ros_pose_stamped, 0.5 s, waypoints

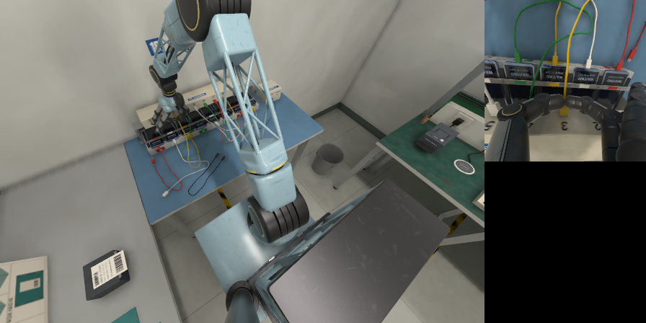R 777 54 947, 11 7 -99, 1 100 7, 0, tips 0 -13 158, 30 118 163, 0 9 160, -30 116 163. Base. Camera -4 164 1631, 44 -31 -85, -57 -82 0
pose: {position: {x: 0.7771, y: 0.0536, z: 0.9467}, orientation: {x: 0.005, y: 0.998, z: 0.037, w: 0.057}}
gripper: {position: 0.0000}
thumb: {thumb_x: 0.0000, thumb_y: -0.0128, thumb_z: 0.1581}
index: {index_x: 0.0303, index_y: 0.1183, index_z: 0.1627}
middle: {middle_x: 0.0000, middle_y: 0.0087, middle_z: 0.1602}
ring: {ring_x: -0.0303, ring_y: 0.1165, ring_z: 0.1632}
base: {forward: 0.0000, left: 0.0000, turn_left: 0.000}

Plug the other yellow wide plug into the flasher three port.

pose: {position: {x: 0.7885, y: 0.0543, z: 0.9474}, orientation: {x: -0.003, y: 0.998, z: 0.037, w: 0.057}}
thumb: {thumb_x: 0.0000, thumb_y: -0.0079, thumb_z: 0.1551}
index: {index_x: 0.0303, index_y: 0.1185, index_z: 0.1623}
middle: {middle_x: 0.0000, middle_y: 0.0005, middle_z: 0.1561}
ring: {ring_x: -0.0303, ring_y: 0.1130, ring_z: 0.1657}
base: {forward: -0.0001, left: 0.0000, turn_left: 0.000}
